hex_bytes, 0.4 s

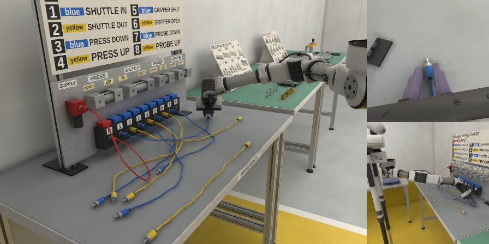R 105 459 1415, 3 71 70, 100 0 -5, 22. Base. Camera 488, -1 33 94, 100 3 0

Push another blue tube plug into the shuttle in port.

7B97FD86480F7FC7EBCDC800800800
